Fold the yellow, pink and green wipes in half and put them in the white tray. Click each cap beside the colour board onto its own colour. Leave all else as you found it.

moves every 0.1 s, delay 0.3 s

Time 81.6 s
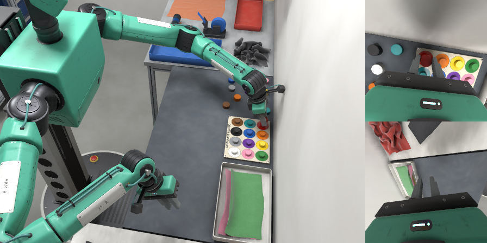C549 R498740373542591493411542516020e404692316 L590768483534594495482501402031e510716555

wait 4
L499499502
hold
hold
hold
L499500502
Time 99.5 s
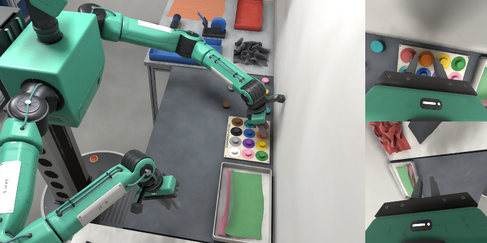C549 R498740373542591493411542516020e404692316 L588768471534594494482500402041e511715546

L504491528
L505492533
L506493539
L507495543500500500503
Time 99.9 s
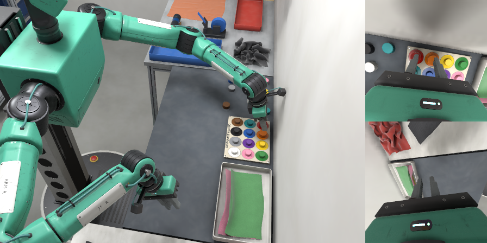C549 R498740373542591493411542516020e404692316 L590763478534594494482500402041e511713554

L508497546e494496527
L509499548e493495527
L509499549
L508502548
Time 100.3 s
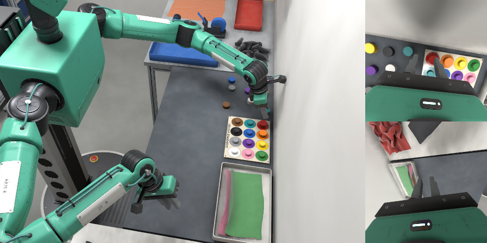C549 R498740373542591493411542516020e404692316 L593761495534594494482500402044e508712565

L507504544
L507506540
L506507536
L504508529
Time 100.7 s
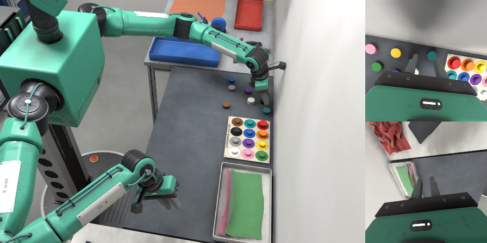C549 R498740373542591493411542516020e404692316 L597762515534594494482500402044e505712576

L504508524500500500500
L503508518
L501509513
L500509508500500500503
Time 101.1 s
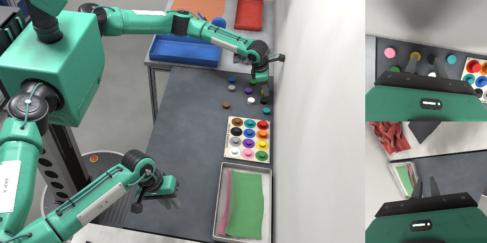C549 R498740373542591493411542516020e404692316 L599765527534594494482500402044e502712581

L500507505
L500507502
L499509501e502501497
L499509500
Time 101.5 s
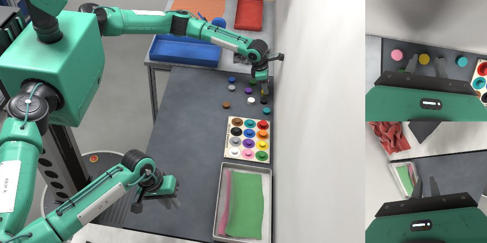C549 R498740373542591493411542516020e404692316 L600769533533594494482500402047e501714582

L500506501
L499504500
L499502500
hold
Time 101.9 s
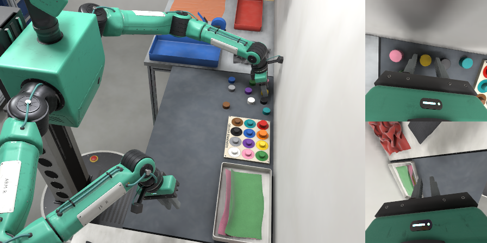C549 R498740373542591493411542516020e404692316 L600773534534594494482500402047e501714582

hold
L499499501500500500493
hold
L499499501500500500493
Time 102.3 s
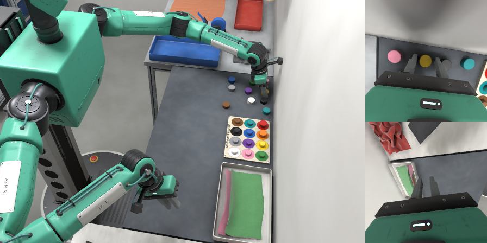C549 R498740373542591493411542516020e404692316 L600774534534594494482500402047e501715582

L499499500
L499499500500500500493
hold
hold
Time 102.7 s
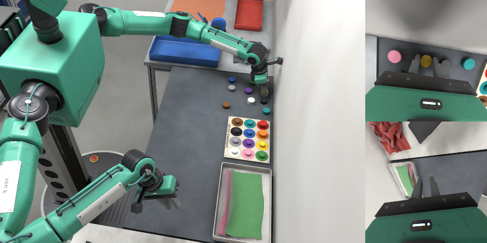C549 R498740373542591493411542516020e404692316 L600774534533594494482500402033e501715582

hold
L499499500500500500493
L499499500500500500504
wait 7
L499499500
hold
hold
L499498500
L498496500
L499493500
L499491501
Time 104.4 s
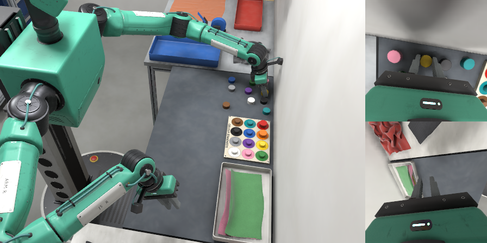C549 R498740373542591493411542516020e404692316 L600774533533594494482500402031e501715581

L499490500
L499490499
L498490496
L497489493
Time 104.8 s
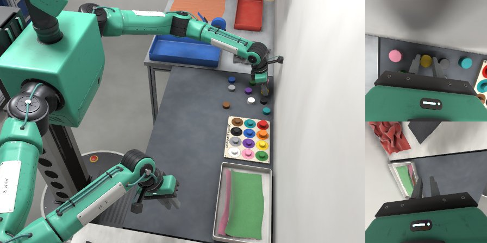C549 R498740373542591493411542516020e404692316 L600772533533594494482500402031e501714582

L496488488
L496488483
L495488476
L494488471
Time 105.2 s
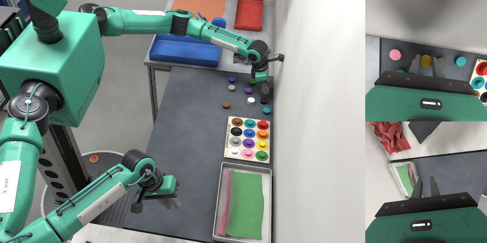C549 R498740373542591493411542516020e404692316 L600767530533594494482500402031e502713581

L492489464
L491491460e510497479
L491492454e511497475
L491493451e511498471
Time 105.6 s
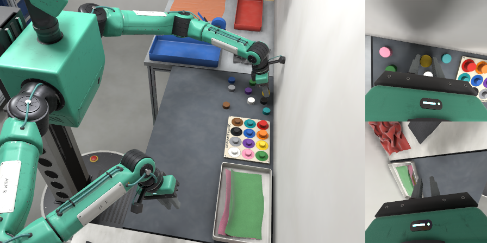C549 R498740373542591493411542516020e404692316 L598763520533594494482500402031e504712578

L489495448
L489497447
L489499449500500499500
L490501450
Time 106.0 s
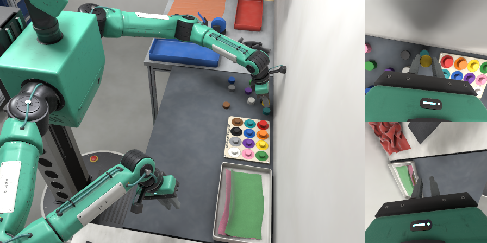C549 R498740373542591493411542516020e404692316 L594760500533594494482500402031e508711569

L491502453
L491504457e505500465
L492505464e504499469
L493506469
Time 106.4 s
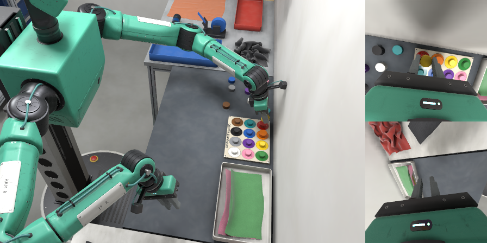C549 R498740373542591493411542516020e404692316 L590761478534594494482500402031e511712554

L494507475
L495507480
L497507486
L498507492
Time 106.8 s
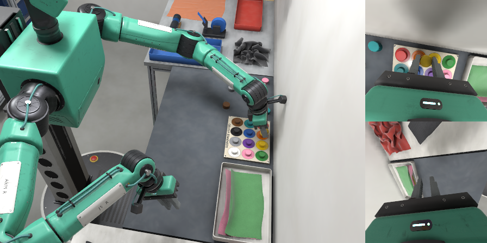C549 R498740373542591493411542516020e404692316 L587763463534594494482500402031e512713542

L498506496
L499505499
L499503500
hold
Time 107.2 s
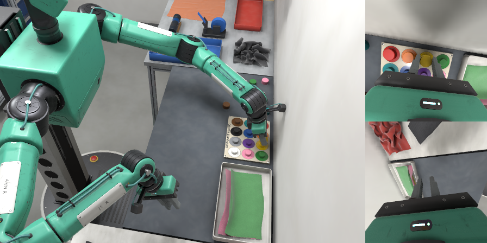C549 R498740373542591493411542516020e404692316 L586767457534594494482500402031e512714535

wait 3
L498500501
hold
L498501501
L499502501
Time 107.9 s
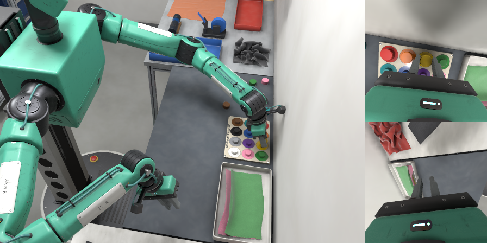C549 R498740373542591493411542516020e404692316 L586768457534594494482500402031e512715535

L499503501
L499503501
L499504500
L499504501
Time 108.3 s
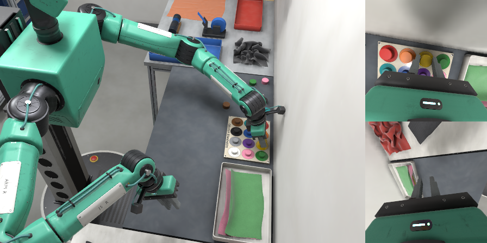C549 R498740373542591493411542516020e404692316 L586769457534594494482500402031e511716535

L499504501
L499504501
L499504501
L499505501
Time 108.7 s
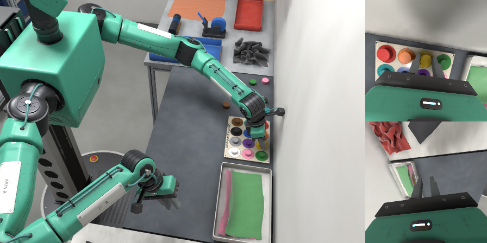C549 R498740373542591493411542516020e404692316 L586771457534594494482500402031e511716534

L499506501
L499507501
hold
hold
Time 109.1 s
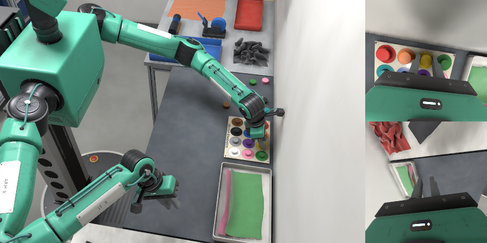C549 R498740373542591493411542516020e405692316 L586772457534594494482500402031e511717534

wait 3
L498503501
L498501501
L498499501
L498498501
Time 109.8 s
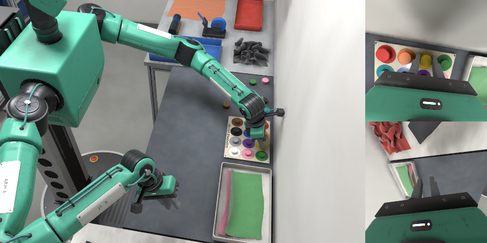C549 R498740373542591493411542516020e405692316 L586772457534594494482500402031e511717534

L498497501
L498496500
hold
hold
hold
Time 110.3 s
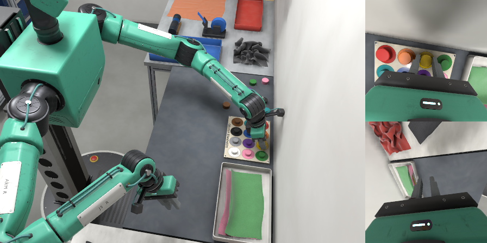C549 R499740373542591493411542516020e404692316 L586772457534594494482500402031e511717534

L498496501500500500510
hold
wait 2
L500499501
L500498500
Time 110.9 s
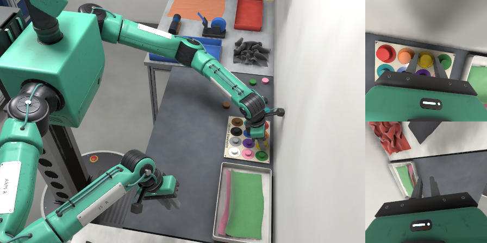C549 R498740373542591493411542516020e404692316 L586771457534594494482500402041e511717534

L499495501
L499491501
L499490502
L499491502
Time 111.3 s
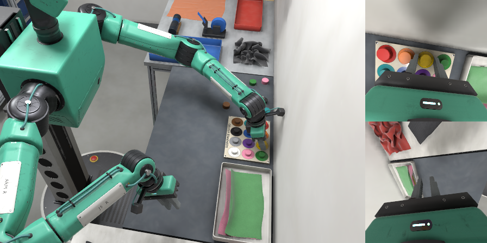C549 R498740373542591493411542516020e404692316 L586771457534594494482500402041e511716534

L499493503
L499493505
L499493509
L500492512e502494508
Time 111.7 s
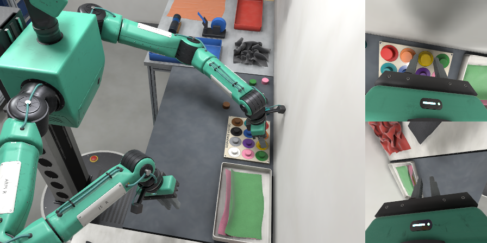C549 R498740373542591493411542516020e404692316 L586767457534594494482500402041e512715535

L500491516
L500491520
L500492526
L500492530
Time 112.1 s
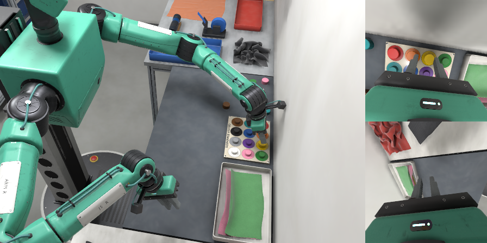C549 R498740373542591493411542516020e404692316 L586764461534594494482500402041e512713539

L500493536
L500494540
L500495545
L500495548e492497537
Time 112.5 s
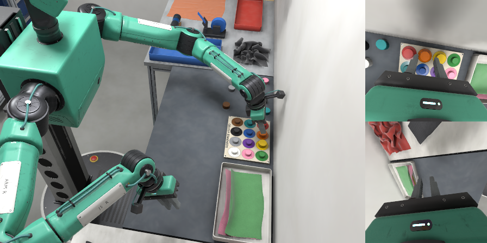C549 R498740373542591493411542516020e404692316 L586761471534594494482500402041e512713547

L500497551500500500503e491496538
L501497553e489495538
L501500553
L501500554
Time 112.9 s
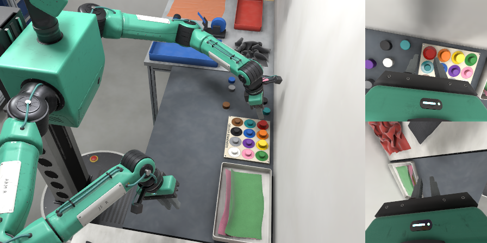C549 R498740373542591493411542516020e404692316 L587759490534594494482500402043e509713562

L500502553
L500503552
L500504549
L501504545
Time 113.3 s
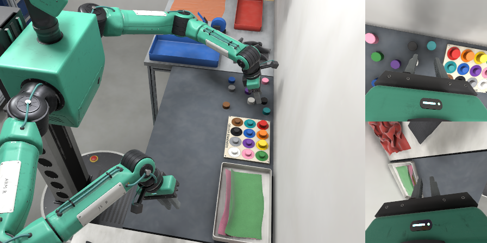C549 R498740373542591493411542516020e404692316 L588759513534594494482500402044e503712579

L501506541
L501507537e490497516
L500507532
L500507527
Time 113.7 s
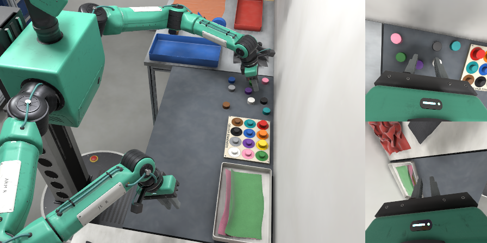C549 R498740373542591493411542516020e404692316 L588762534534594494482500402044e495712593

L500508522
L499509517
L499508512
L499507509
